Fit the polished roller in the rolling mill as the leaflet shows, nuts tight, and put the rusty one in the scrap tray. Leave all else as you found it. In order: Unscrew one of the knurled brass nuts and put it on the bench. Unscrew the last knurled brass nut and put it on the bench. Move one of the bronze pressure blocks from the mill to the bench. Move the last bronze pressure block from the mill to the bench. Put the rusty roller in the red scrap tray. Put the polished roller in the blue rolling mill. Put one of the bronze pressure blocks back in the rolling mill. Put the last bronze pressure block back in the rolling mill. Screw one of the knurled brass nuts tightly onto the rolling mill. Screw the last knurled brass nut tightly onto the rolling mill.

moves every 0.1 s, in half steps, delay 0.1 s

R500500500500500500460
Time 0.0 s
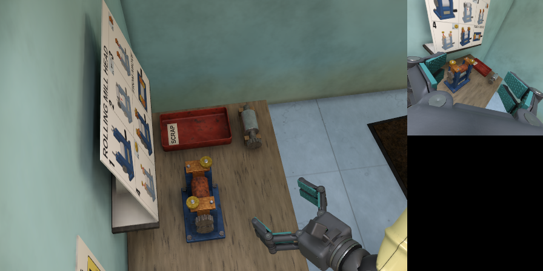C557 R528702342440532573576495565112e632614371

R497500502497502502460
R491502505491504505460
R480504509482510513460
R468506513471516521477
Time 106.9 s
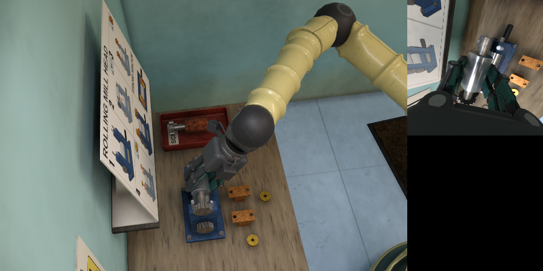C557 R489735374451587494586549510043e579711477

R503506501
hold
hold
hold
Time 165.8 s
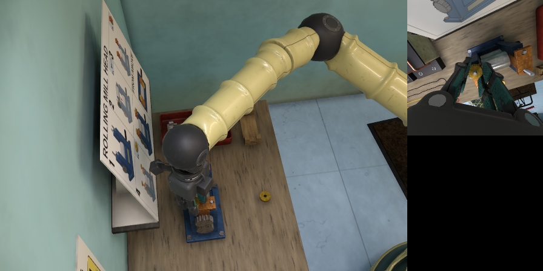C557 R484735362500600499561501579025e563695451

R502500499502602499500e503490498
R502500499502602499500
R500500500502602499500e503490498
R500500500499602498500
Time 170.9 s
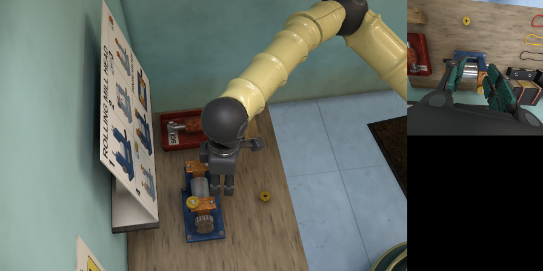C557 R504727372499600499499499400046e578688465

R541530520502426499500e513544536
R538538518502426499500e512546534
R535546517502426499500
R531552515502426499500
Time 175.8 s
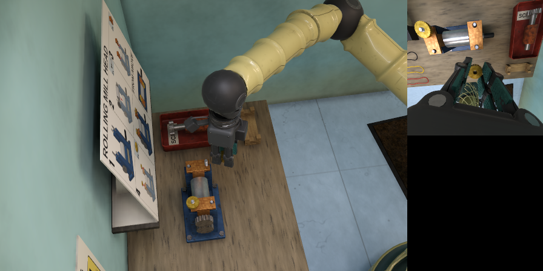C557 R502726388501600499525500597025e580701473

R460512502501486502500
R478520501
R493518499
hold
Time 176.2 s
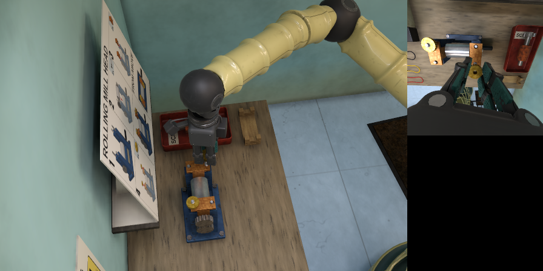C557 R492727389501600500513500599025e577698469

hold
hold
R502500499
hold
R500502500
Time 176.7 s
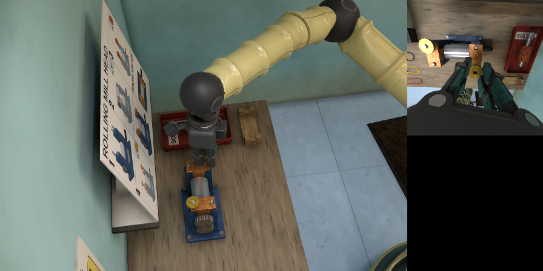C557 R492728389500600500514500599025e577699469

R500504500
R502506499
R502508499
R502508499
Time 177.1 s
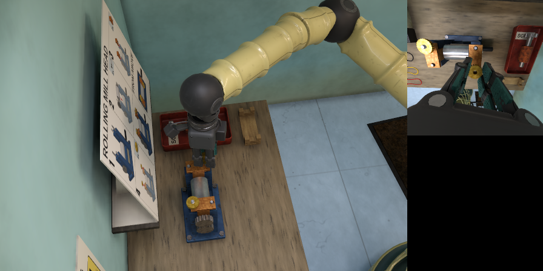C557 R492730389500600500514500599025e577699470

R501508497
R501506497
R502506499
R502508499
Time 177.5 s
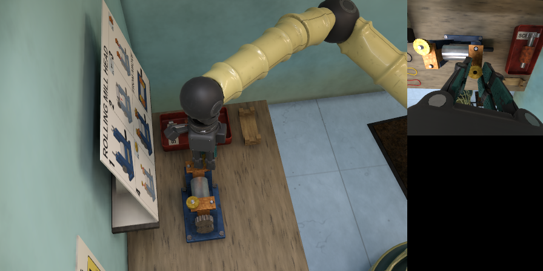C557 R492732389500600500514500599025e577700470

R502508499
R501506497
hold
R502502499
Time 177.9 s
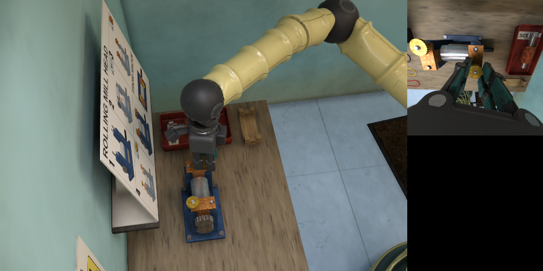C557 R492734389500600500514500599025e577700470

hold
R502502499500498500500
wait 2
R502502499500544500500e499506503
R502502499500586500500
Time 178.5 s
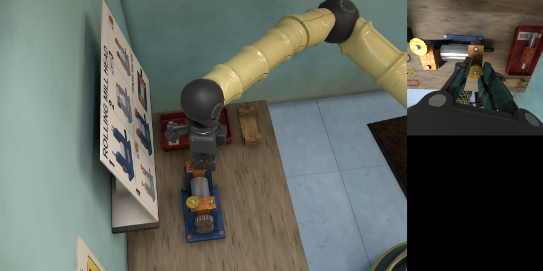C557 R492734389500600500513500599025e577700470

R502502499500600500500
R502502499500602500500
R502502499500602500500e503498501
R502502499500602500500
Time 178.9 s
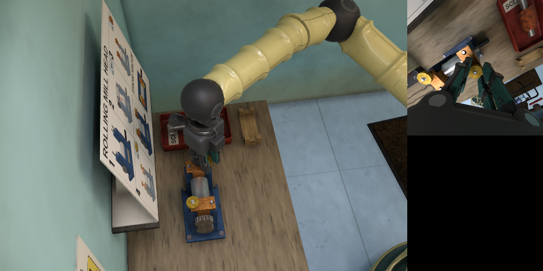C557 R492734389500600500574500567025e578699470

R502502499500602500500
R502502499500602500500e503494501
R502502499500600500500
R502502499500600500500
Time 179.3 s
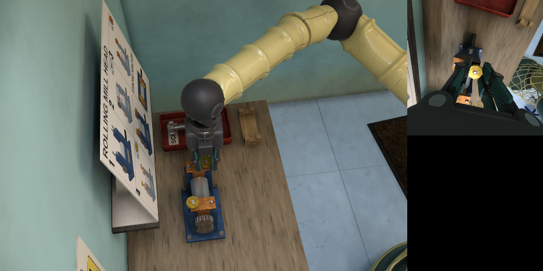C557 R492734389500600500600500497025e578698470

R502502499500602500500e503490498
R502502499500602500500
R502502499500600500500e503490498
R502502499500600500500
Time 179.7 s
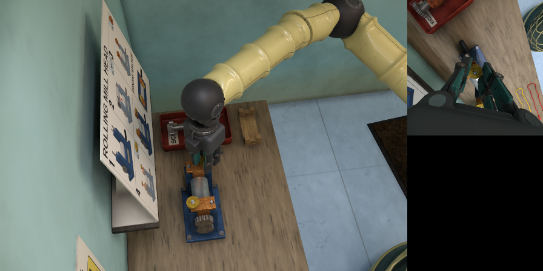C557 R492734389500600500569500428025e579695470

R500502500500602500500e502494499
R500502500500602500500
R500502500500600500500
R500502500500600500500e503490498
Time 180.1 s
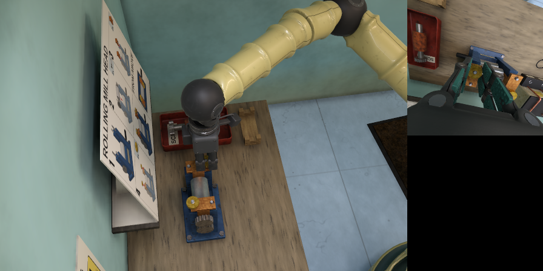C557 R492734389500600500499500400025e580693470

R500502500500602500500
R500502500500602500500
R500502500500600500500e505486497
R500502500500600500500
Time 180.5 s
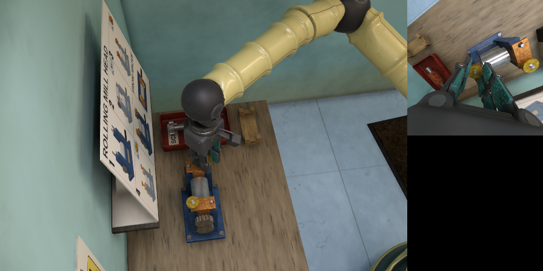C557 R492734389500600500430500429025e581689469

R500502500500602500500e505488497
R500502500500602500500
R500502500500600500500e507484496
R500502500500594500500
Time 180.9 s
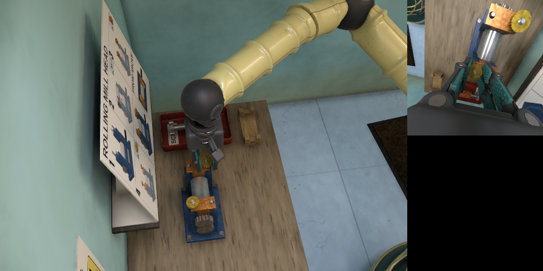C557 R492734389500600500400500498025e582686468

R500502500500558500500
R502502499500520500500
hold
hold
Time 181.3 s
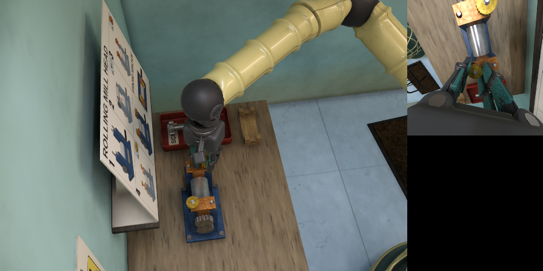C557 R492734389500600500409500542025e583683467

R502498499500500500500
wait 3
R502500499500496500515
R502502499500486500512
R500502500500450500500
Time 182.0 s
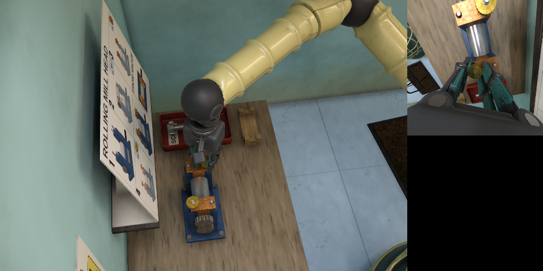C557 R492734389500600500409500541027e583683467

R500500500500414500500e492520507
R501498497500400500500
R502500499500398500500e491522505
R502498499500398500500
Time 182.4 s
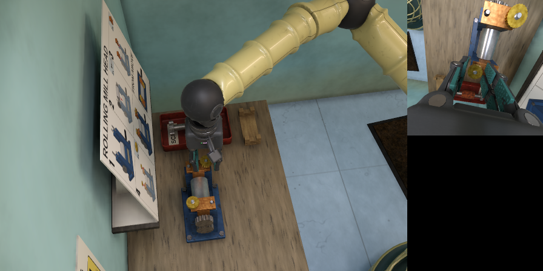C557 R492734389500600500401500488037e582686468

R502498499500398500500
R499500498500398500500e493518504
R501498497500396500500
R500500500500396500500
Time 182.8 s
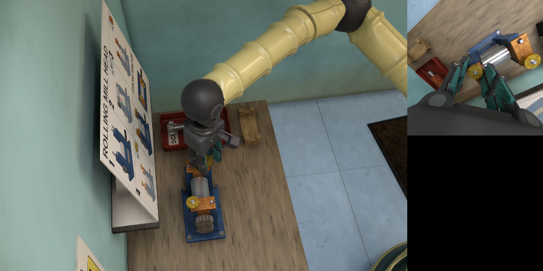C557 R492734389500600499438500421037e581690469

R502498499501398502500e495516503
R501498497501398502500
R502500499500398500500
R502498499500398500500e495514503
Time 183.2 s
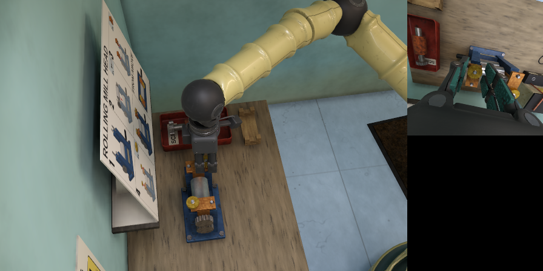C557 R492734389500600500512500401037e580693470

R502498499500396500500
R499500498500398500500
R501500497501398502500e497512502
R502498499501398502500
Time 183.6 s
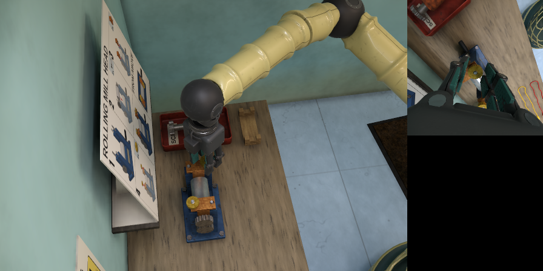C557 R492734389500600499579499438037e579696470

R502498499502398499500
R502498499502398499500e493512499
R501498497500396500500
R500500500500396500500
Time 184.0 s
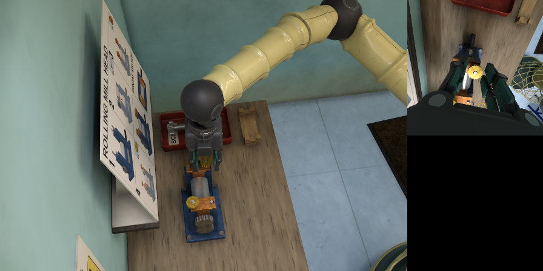C557 R492734389500600500599500512037e578698470

R500500500500398500500
R502498499500398500500e497514502
R502498499500398500500
R502500499500398500500
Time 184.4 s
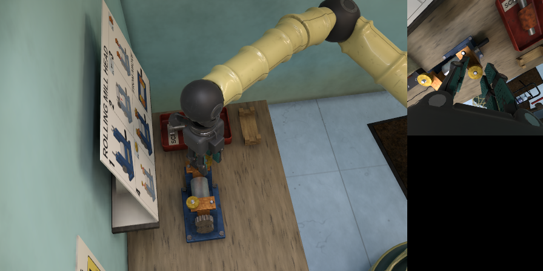C557 R492734389500600500561500579037e577700470

R501498497500396500500
R501498497500398500479e497510502
R500498500500426500500
R500500500500466500500
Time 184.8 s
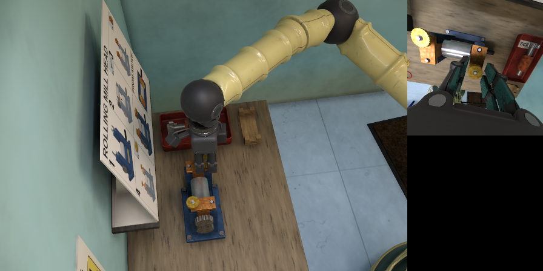C557 R492734388500600500488500599033e577702470

R500500500500520500500
R500500500500570500500
R500500500500594500500e503496501
R499500498500600500500
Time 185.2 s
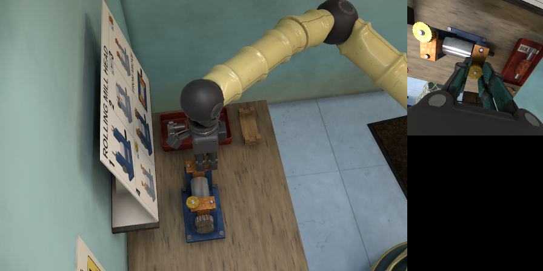C557 R492734389500600500497500600025e577701471

R499500498501600502500
R499500498501598502500e505494502
R500500500500598500500
R500500500500600500500
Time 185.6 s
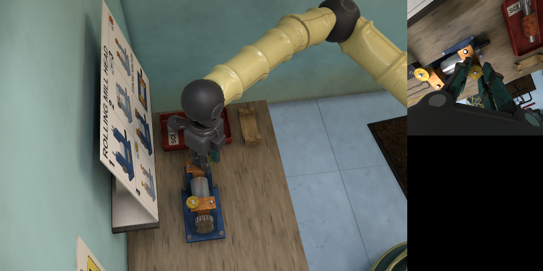C557 R492734389500600500567500574025e577700470

R500500500500600500500e503494501
R499500498500600500500
R499500498500600500500
R499500498500600500500e502496499
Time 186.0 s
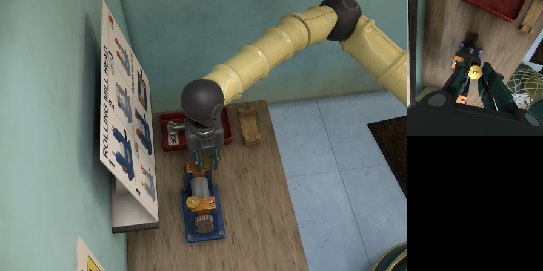C557 R492734389500600500600500508025e578698470

R499500498500598500500
R499500498500600500500
R499500498500602500500
R499500498500604500500e504490500
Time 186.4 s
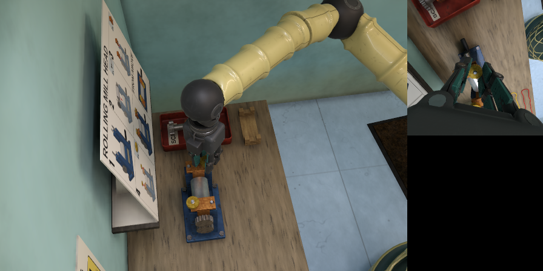C557 R492734389500600500578500437025e579696470

R499500498500604500500
R499500498500604500500
R499500498500604500500e503490498
R499500498500604500500
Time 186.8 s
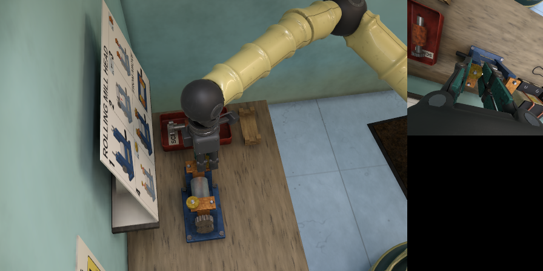C557 R492734389500600500510500400025e580693469

R500500500500604500500
R499500498500604500500e505488497
R499500498500604500500
R499500498500604500500e505486497
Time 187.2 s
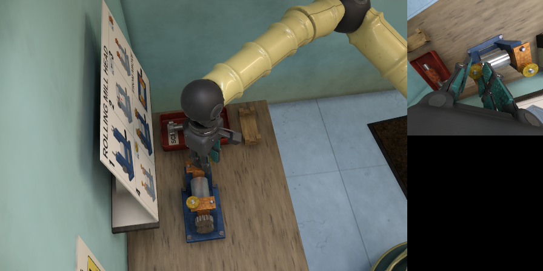C557 R492734389500600500436500424025e581690469

R500500500500604500500
R500500500500604500500e507482496
R500500500500604500500
R500500500500600500500e506482494
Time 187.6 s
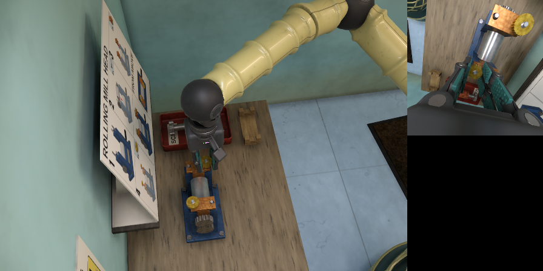C557 R492734389500600499400500492025e582686468

R500500500500568500500
R500500500500528500500
hold
hold
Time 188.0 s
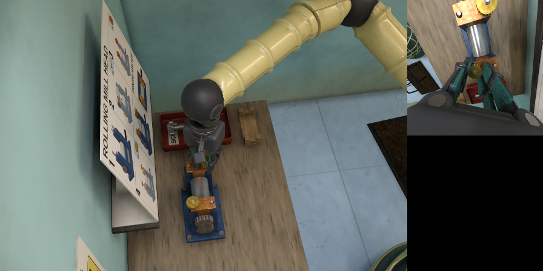C557 R492734389500600499409500542025e583684467

R500500500500496500515
R500500500500486500512
R500500500500450500500e495512503
R501498497500414500500
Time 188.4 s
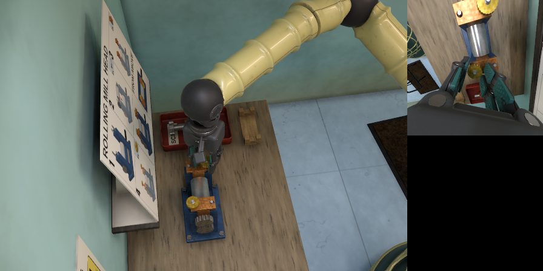C557 R492734389500600499408500538037e583684467

R501498497500400500500e491520505
R502498499501398502500
R502500499501396502500e494520506
R502500499500396500500
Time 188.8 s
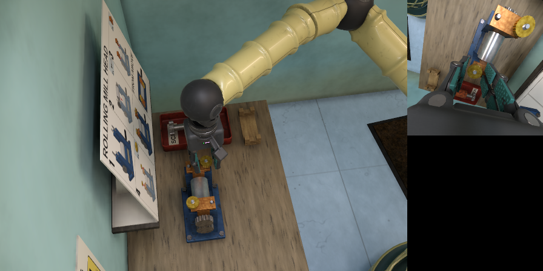C557 R492734389500600500405500469037e582688469

R501500497502398499500e492518502
R502498499500398500500
R502498499500398500500
R502498499500398500500e494512501
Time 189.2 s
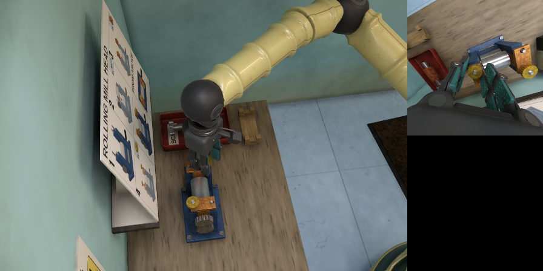C557 R492734389500600500455500411037e580692469

R501498497500398500500
R499500498500398500500
R500498500501398502500e497512502
R502498499501396502500
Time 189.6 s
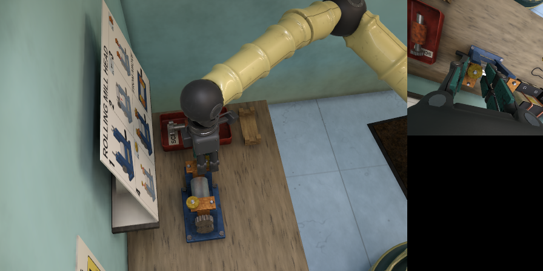C557 R492734389500600499531499405037e579694470

R502500499500396500500e495516503
R501500497500398500500
R502500499500398500500
R502498499500398500500e497512502
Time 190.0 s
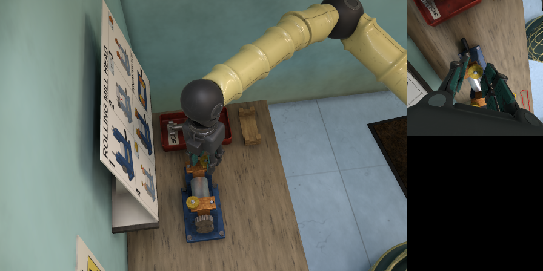C557 R492734389500600499589500455037e579697470

R502498499501398502500
R500500500501398502500
R502500499500396500500e496510500
R501498497500396500500
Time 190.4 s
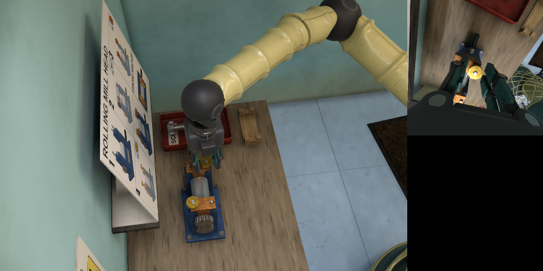C557 R492734389500600500595501531037e578699471

R499500498500398500500
R502498499500398500500e496510500
R503498498500398500500
R502500499501398502500
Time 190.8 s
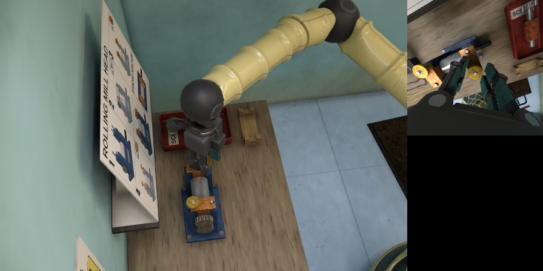C557 R492734389500600499545501589037e577701471

R499498498501398502479e496510500
R502498499500426500500
R502500499500466500500
R502498499500520500500
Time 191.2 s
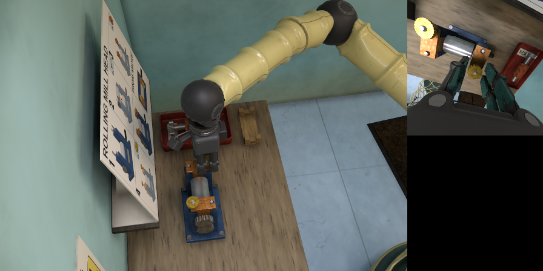C557 R492734389500600500477500597037e576703471

R501498497500568500500
R501498497500592500500
R502498499500598500500e502496499
R501498497500600500500
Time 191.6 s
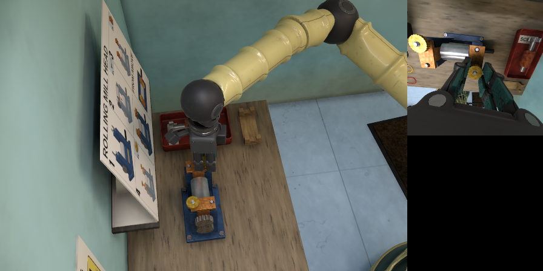C557 R492734389500600500516500599027e577701471

R501498497500600500500
R501498497500598500500e503494501
R501498497500598500500
R501498497500600500500
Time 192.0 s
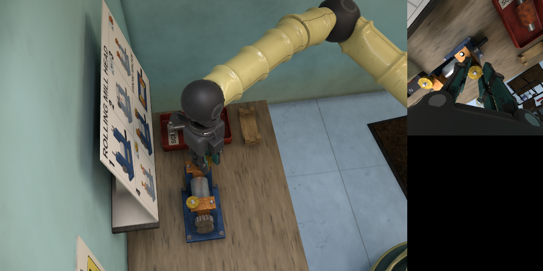C557 R492734389500600500580500561026e577700471

R499498498500600500500
R499498498500600500500e502494499
R499498498500600500500
R499498498500600500500
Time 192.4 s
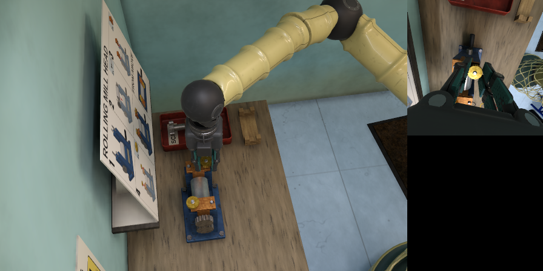C557 R492734389500600500599500489026e578698470

R499498498500600500500e504492500
R499498498500602500500
R499498498500602500500
R499498498500604500500e503490498
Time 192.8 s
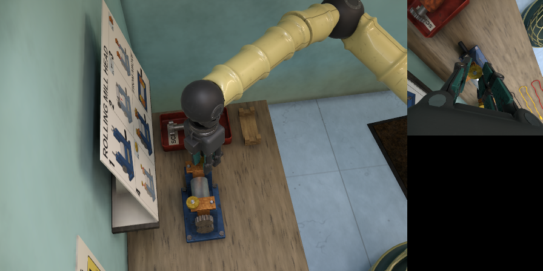C557 R492734389500600500564500423026e579696470

R499498498500604500500
R499498498498604501500
R499498498500604500500e504490500
R500498500500604500500
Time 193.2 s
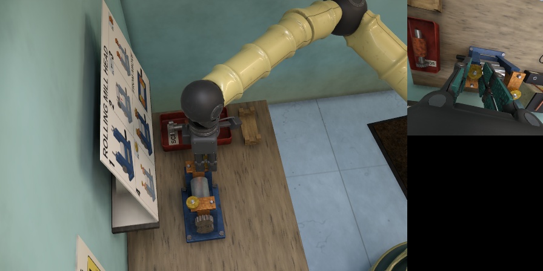C557 R492734389500600500490500400026e580692469

R500498500500604500500
R500498500501604502500e505486497
R500498500501604502500
R500498500500604500500e507484496
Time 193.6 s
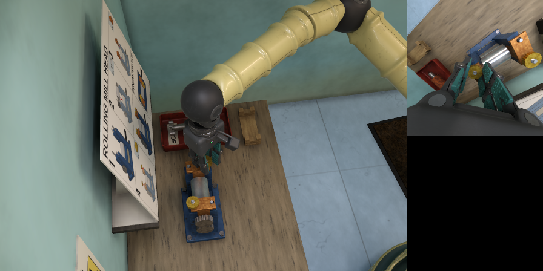C557 R492734388500600500422500437026e581690469

R500498500500604500500
R500498500500604500500e507482496
R500498500500602500500
R500498500500568500500
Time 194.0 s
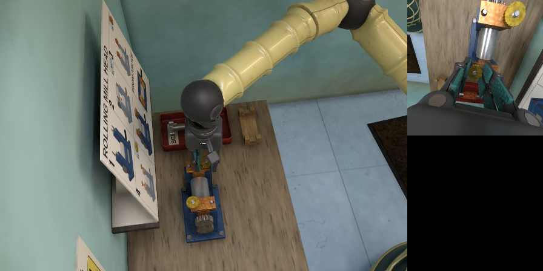C557 R492734389500600500401500512026e582686468

R500498500500526500500
hold
hold
R500498500500496500515
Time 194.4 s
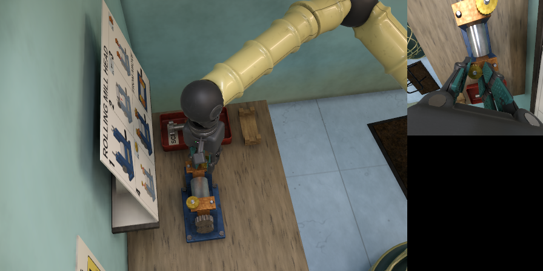C557 R492735389500600500409500541026e583683467

R500498500500486500510e497510504
R502498499500452500500
R502500499500416500500e494518506
R502500499501400502500
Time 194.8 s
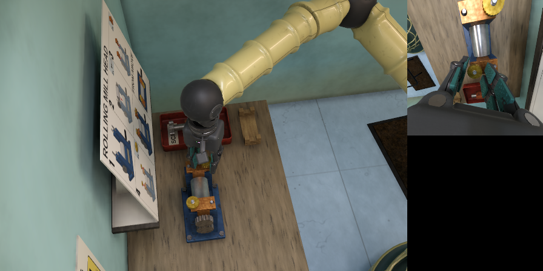C557 R492734389500600499403500525037e583685468

R502500499501398502500e493518504
R501498497500398500500
R501500497500396500500e489520501
R502500499500396500500
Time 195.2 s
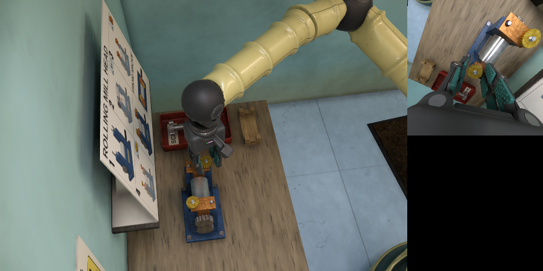C557 R492734389500600500413499451037e582689469

R500500500500398500500
R502498499500398500500e494514501
R502498499503398501500
R502498499501398502500e495514503
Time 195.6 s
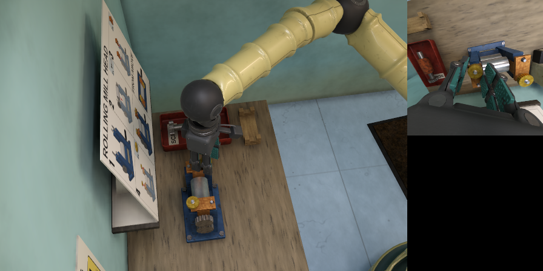C557 R492735389500600499474499404037e580692470

R501498497500398500500
R502500499500398500500e494514501
R502500499500396500500
R500500500500396500500e494514501
